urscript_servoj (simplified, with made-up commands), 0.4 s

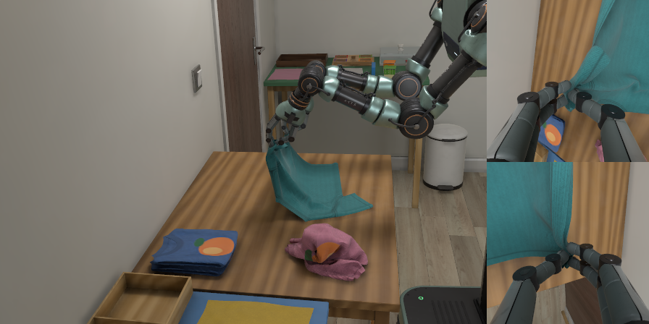R joints 24 -8 83 -1 -82 3, 643 -152 153, 42 13 -90, 91 -6 42, 0, tips 0 -7 146, 12 6 147, -12 6 147. L joints 30 -8 88 1 -87 5, 670 153 231, 50 -15 -85, -87 -8 -49, 0, tips 0 8 145, 12 -3 147, -12 -5 147. Torso joints 826. Base. Camera 514 1756 861, 15 -91 -39, -99 -13 -7
right: servoj([0.4269, -0.1437, 1.4512, -0.0129, -1.4334, 0.0595])
right: rq_move(255)
right: set_thumb([0.000, -0.007, 0.146])
right: set_index([0.012, 0.006, 0.147])
right: set_middle([-0.012, 0.006, 0.147])
left: servoj([0.5186, -0.1354, 1.5345, 0.0157, -1.5199, 0.0834])
left: rq_move(255)
left: set_thumb([0.000, 0.008, 0.145])
left: set_index([0.012, -0.003, 0.147])
left: set_middle([-0.012, -0.005, 0.147])
set_torso([0.826])
set_base([0.000, 0.000, 0.0000])

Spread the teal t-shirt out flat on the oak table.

right: servoj([0.4287, -0.1431, 1.4471, -0.0118, -1.4318, 0.0598])
right: rq_move(254)
right: set_thumb([0.000, 0.018, 0.132])
right: set_index([0.012, -0.013, 0.137])
right: set_middle([-0.012, -0.012, 0.137])
left: servoj([0.5197, -0.1352, 1.5306, 0.0153, -1.5179, 0.0834])
left: set_thumb([0.000, -0.015, 0.132])
left: set_index([0.012, 0.016, 0.136])
left: set_middle([-0.012, 0.014, 0.137])
set_base([0.007, 0.000, 0.0000])
